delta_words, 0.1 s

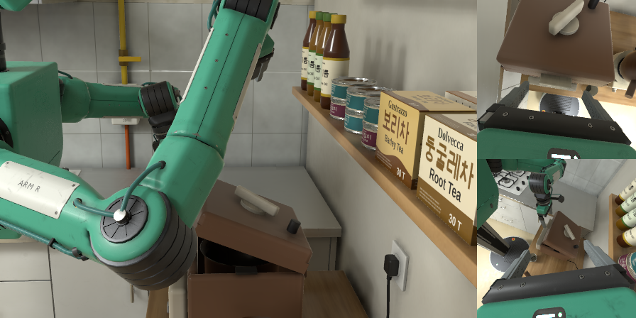R -13 160 973, -14 68 72, 82 -33 47, 110. L -121 434 1241, 28 96 2, 7 0 -100, 110. Camera 788, 0 29 96, 100 -2 0

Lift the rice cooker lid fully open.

R right 0 tipaway 0 L right 0 tipaway 0
